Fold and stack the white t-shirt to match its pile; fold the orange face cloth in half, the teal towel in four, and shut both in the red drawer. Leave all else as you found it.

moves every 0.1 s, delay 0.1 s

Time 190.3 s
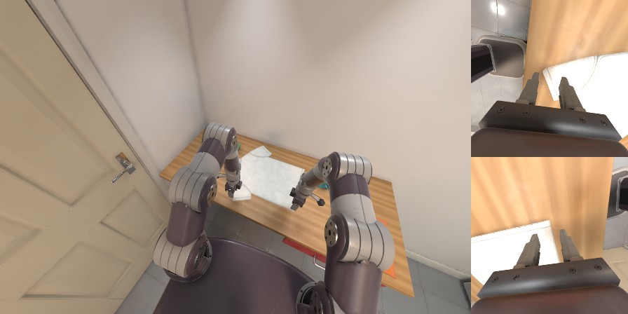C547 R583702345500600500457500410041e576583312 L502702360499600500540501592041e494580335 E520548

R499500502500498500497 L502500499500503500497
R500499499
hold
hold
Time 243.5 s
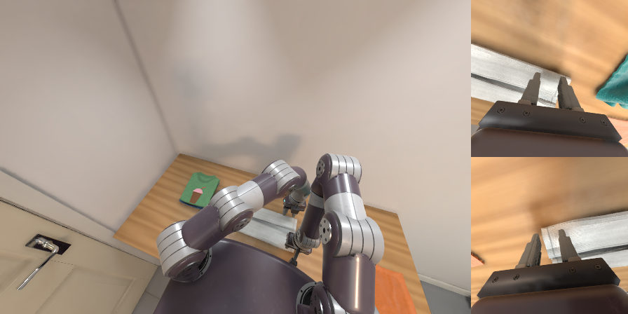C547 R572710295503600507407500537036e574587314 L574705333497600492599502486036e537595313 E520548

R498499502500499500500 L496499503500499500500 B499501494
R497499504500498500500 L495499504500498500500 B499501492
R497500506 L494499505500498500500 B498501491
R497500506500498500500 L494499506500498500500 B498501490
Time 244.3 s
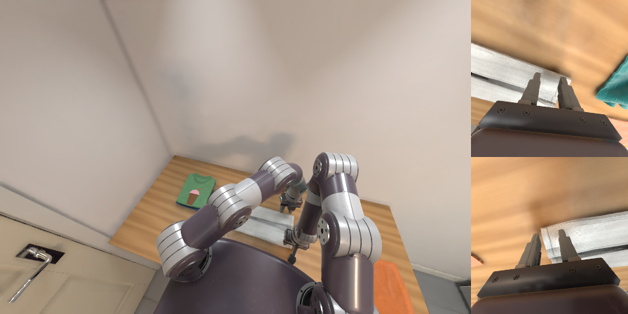C547 R570710300502600507405500532036e571586314 L570704337498600492600502492036e534595316 E520548

R495499509500497500500 L490499509500497500500 B497502483
R494499509500496500500 L489498509500496500500 B497502482
R494499510500496500500 L488499510500496500500 B497502481
R494499511500496500500 L488499510501496500500 B496502480
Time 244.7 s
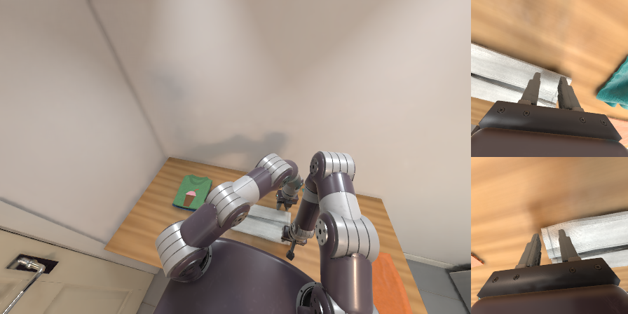C547 R568710304502600507403500526036e568584315 L566705342498600491600502498036e532594319 E520548

R494500511500496500500 L488499510501496500500 B496502478
R492499510500495500500 L487499510500495500500 B496502478
R492499511500495500500 L487499510500495500500 B496502477
R492499512500495500500 L486499511500495500500 B496503477
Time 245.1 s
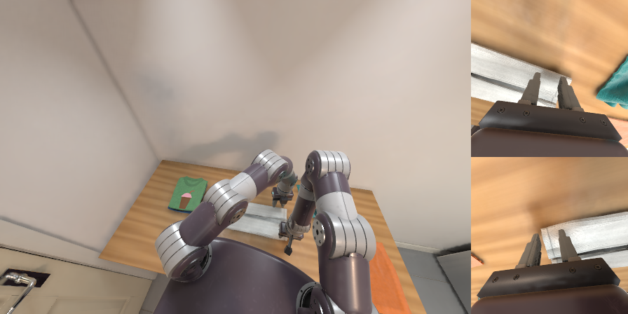C547 R565710309501600507402500519036e564583315 L561705347499600491600502505036e529593323 E520548

R492500511500495500500 L485499511500496500500 B496503476
R491500512501495500500 L484499511500495500500 B496502476
R491499511500495500500 L484499510500495500500 B495502475
R491499511500495500500 L485499510501495500500 B495503475
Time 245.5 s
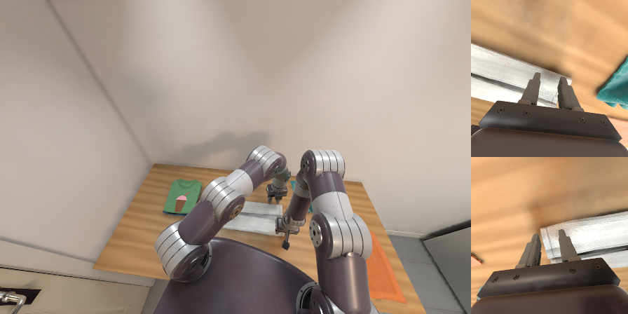C547 R562710313501600507401500513036e561583314 L555704351500600491599501511036e525592326 E520548

R491499511500495500500 L484499510501495500500 B495503474
R490499512501495500500 L483499510500495500500 B496502475
R490499512501495500500 L483499510500495500500 B496502475
R490500511500495500500 L484499509500495500500 B496503475
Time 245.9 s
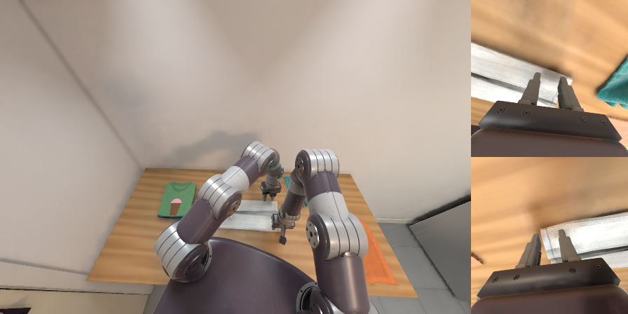C547 R558710319500600507400500506036e558583314 L549704355500600491598501518036e521591329 E520548

R490499511500495500500 L483499509500495500500 B495503474
R489499510500495500500 L483499508500495500500 B495503475
R489499510500495500500 L483499507500495500500 B496502476
R490499509500495500500 L484499507500495501500 B496502476
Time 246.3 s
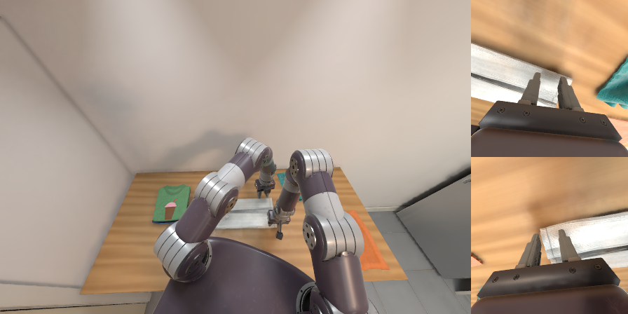C547 R554710323500600507400500498036e554583314 L542704359501600491597501526036e517590332 E520548

R491500510500496500500 L484500508500495501500 B496502476
R491500509500496501500 L485499507501496500500 B496503477
R490499508500495500500 L485499506501496500500 B496502478
R490499507501495500500 L485499505500496500500 B496502479
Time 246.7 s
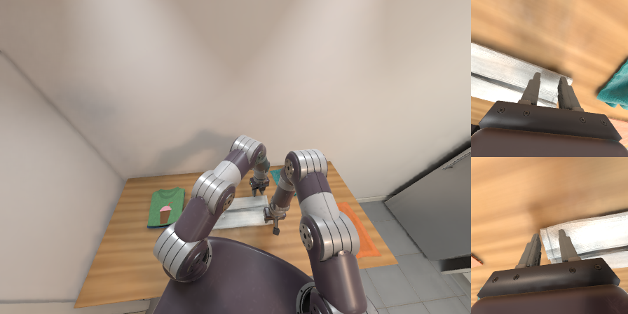C547 R549710327499600507400500492036e551583314 L535704362502600492595501532036e512589334 E520548

R490499507501496500500 L485499504500496500500 B496502480
R491499507500497500500 L486499504500496500500 B497502481
R491499506500497500500 L487499504500496500500 B497502482
R492499506500496500500 L489499504500497500500 B497502483
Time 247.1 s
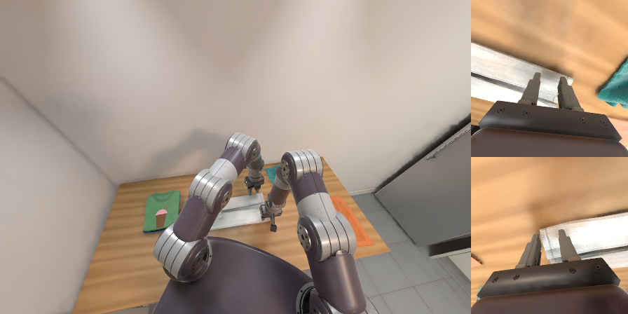C547 R546710331499600507401500486036e548584314 L529705364502600491593501538036e509589337 E520548

R493499505500496500500 L489499503500497500500 B497502484
R493499504500497500500 L489499502500497501500 B497501485
R494499504500498500500 L491499502500497501500 B498501487
R494499503500498500500 L492499502500498500500 B498501488
